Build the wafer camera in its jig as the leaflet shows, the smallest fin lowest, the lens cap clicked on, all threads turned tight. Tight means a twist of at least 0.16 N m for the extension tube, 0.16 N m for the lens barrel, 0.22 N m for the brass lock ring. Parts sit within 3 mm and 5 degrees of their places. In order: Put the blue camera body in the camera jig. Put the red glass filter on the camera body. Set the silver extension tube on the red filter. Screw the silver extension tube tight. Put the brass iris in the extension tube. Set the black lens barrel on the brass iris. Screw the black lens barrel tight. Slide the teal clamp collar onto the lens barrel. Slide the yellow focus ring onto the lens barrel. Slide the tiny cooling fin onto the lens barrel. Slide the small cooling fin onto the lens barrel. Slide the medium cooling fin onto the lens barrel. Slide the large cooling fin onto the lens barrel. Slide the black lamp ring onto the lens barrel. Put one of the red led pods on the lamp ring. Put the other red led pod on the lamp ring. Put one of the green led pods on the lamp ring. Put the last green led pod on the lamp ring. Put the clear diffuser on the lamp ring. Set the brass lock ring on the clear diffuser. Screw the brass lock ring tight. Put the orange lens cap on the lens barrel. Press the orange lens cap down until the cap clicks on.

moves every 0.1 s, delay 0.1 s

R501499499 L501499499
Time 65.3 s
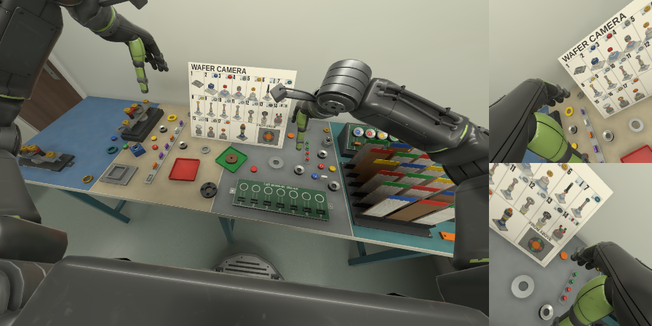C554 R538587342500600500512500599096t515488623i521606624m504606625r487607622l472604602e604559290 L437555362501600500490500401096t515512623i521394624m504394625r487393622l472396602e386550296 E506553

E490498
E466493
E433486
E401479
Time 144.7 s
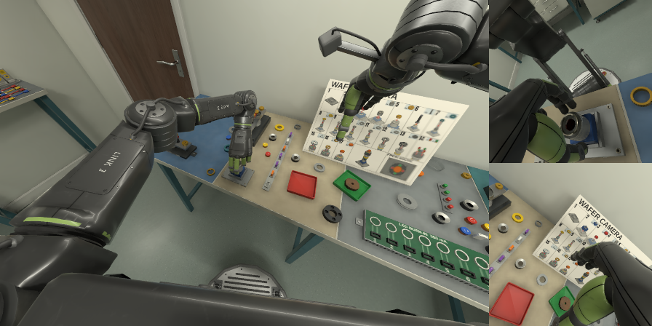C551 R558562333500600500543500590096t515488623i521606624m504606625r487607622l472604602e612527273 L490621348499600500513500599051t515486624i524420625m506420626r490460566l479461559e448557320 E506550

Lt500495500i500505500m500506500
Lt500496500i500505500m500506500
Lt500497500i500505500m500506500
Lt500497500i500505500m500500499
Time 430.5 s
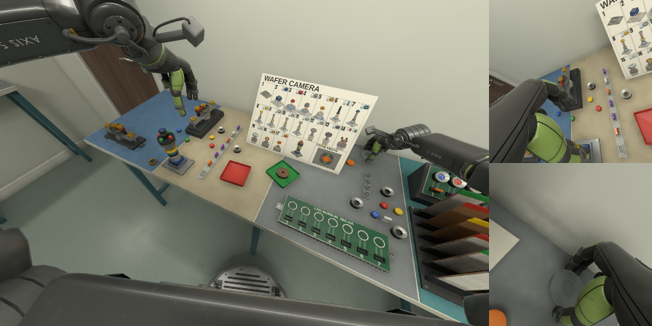C551 R635635371501600501543498590053t515513624i524581625m506582626r490540563l479539557e615562277 L459560350500600500490500401063t515493625i524415626m506414626r490459566l478461560e389519288 E506550

Rr500500497l501500497
R499498498
Rr500500497l500500498
R500499498
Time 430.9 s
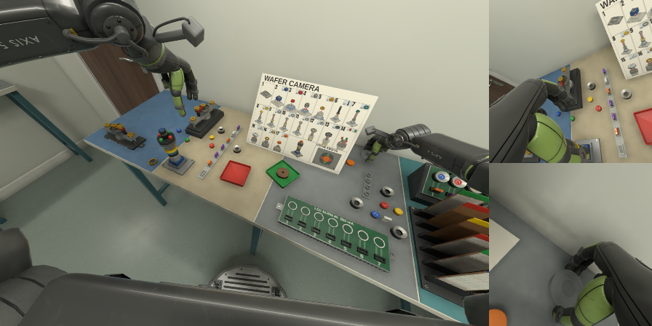C551 R635635371501600501543498590053t515513624i524580625m506581625r490540560l479539554e616562276 L459560350500600500490500401063t515493625i524415626m506414626r490459566l478461560e389519288 E506550

Rr500501497l500501498
hold
hold
R499487499r499501499l500501499
R498475498
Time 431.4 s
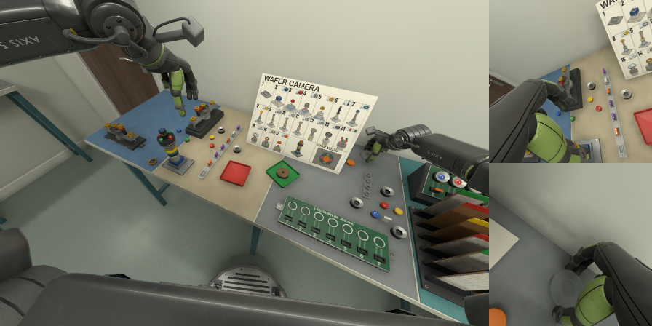C551 R635635371501600501543499590053t515513624i524580625m506581625r490541557l479540552e616561276 L459560350500600500490500401063t515493625i524415626m506414626r490459566l478461560e389519288 E506550

R495460496500501500500
R489453491r500501499l500501499
R476458482499502500500
R464470473499503500500
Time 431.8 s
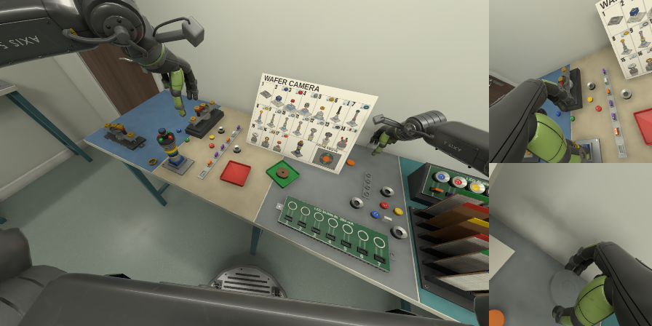C551 R633620369501600502544498590053t515513624i524580625m506581625r490541557l478541551e619555272 L459560350500600500490500401063t515493625i524415626m506414626r490459566l478461560e389519287 E506550

R457481468500503500500
R454487466500502500500
R453490465499502500500
R453491465499502501500
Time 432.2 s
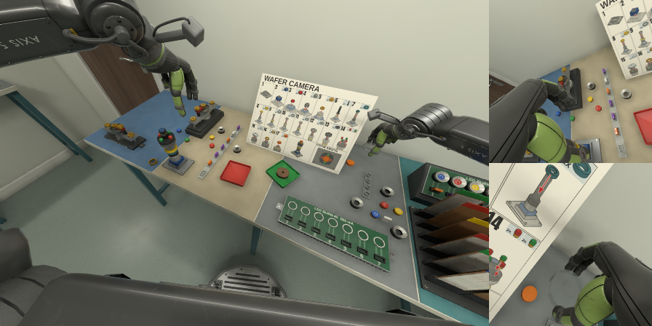C551 R614610355501600502548498588053t515513624i524580625m506581625r490542556l478542551e625549260 L459560350500600500490500401063t515493625i524415626m506414626r490459566l478461560e389519288 E506550

R453491466499503501500e502495494
R453491467e499492500
R450491470498502500500e497493507
R448490476498502500500e492492518
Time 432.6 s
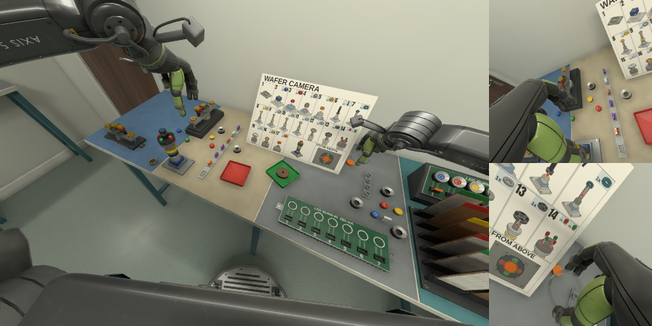C551 R594606341501600502551498586053t515513624i524580625m506581625r490542556l478542551e626547259 L459560350500600500490500401063t515493625i524415626m506414626r490459566l478461560e389519288 E506550

R445489486499503501500
R443488496499503501500
R444489503499502500500
R444488507499502500500
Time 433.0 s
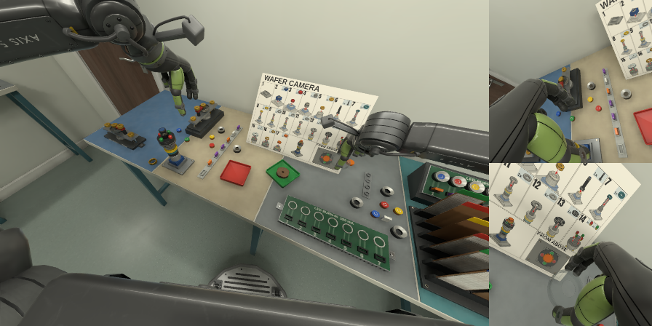C551 R573602337500600501554499584053t515513624i524580625m506581625r490542556l478542551e620543269 L459560351500600500490500401063t515493625i524415626m506414626r490459566l478461560e389519288 E506550

R444488508499502500500
R445488507499502500500
R452489506500502501500
R461491505500502501500
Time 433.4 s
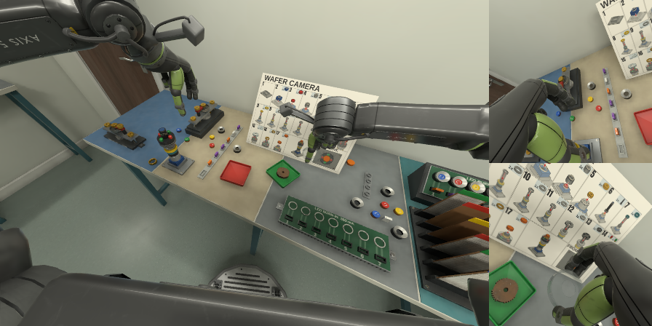C551 R547597341500600500557500582053t515513624i524580625m506581625r490542556l478542551e600538291 L459560350500600500490500401063t515493625i524415626m506414626r490459566l478461560e390519288 E506550

R478495503
R494498500
R501499499
hold
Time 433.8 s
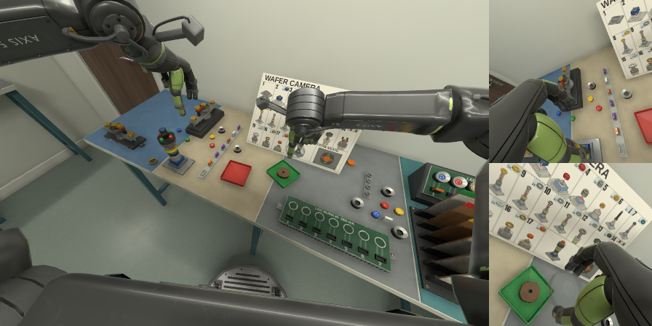C551 R539595342500600500559500581053t515513624i524580625m506581625r490542556l478542551e595537295 L459560350500600500490500401063t515493625i524415626m506414626r490459566l478461560e390519287 E506550

hold
hold
R501499500
R502499500
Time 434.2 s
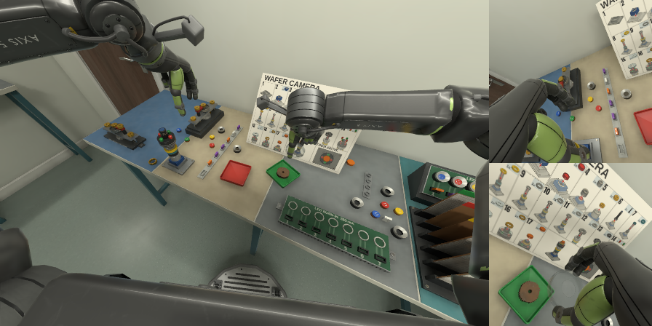C551 R539595342500600500559500581053t515513624i524580625m506581625r490542556l478542551e595538295 L459560350500600500490500401063t515493625i524415626m506414626r490459566l478461560e390519288 E506550

hold
hold
hold
B500502500
